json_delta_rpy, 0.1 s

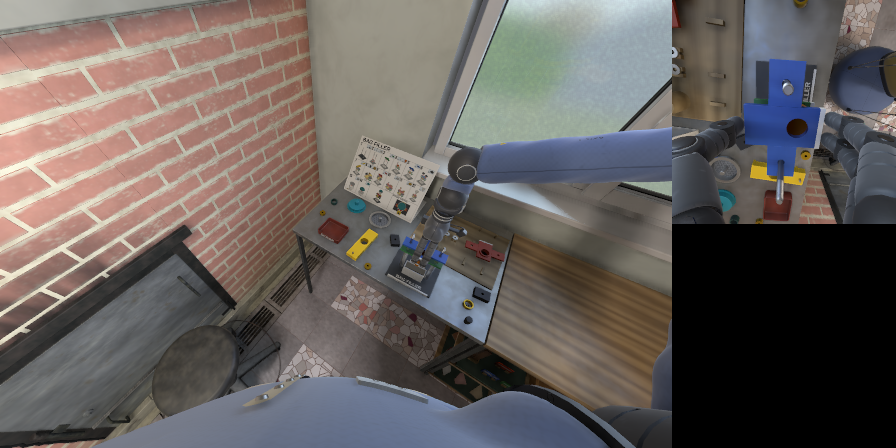R 617 -310 964, 0 0 -100, -86 51 0, 105, tips 0 -65 177, 15 62 178, -15 62 178. Base. Head 2 50. Camera 134 -5 1674, 64 3 -77, 4 -100 0

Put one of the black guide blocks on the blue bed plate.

{"arm": {"position": {"x": 0.1, "y": -0.2, "z": 7.1}, "grip": 0.68, "thumb": {"thumb_x": 0.0, "thumb_y": 3.1, "thumb_z": 0.1}, "index": {"index_x": 0.0, "index_y": -1.4, "index_z": -0.1}, "middle": {"middle_x": 0.0, "middle_y": -2.2, "middle_z": 0.1}}}
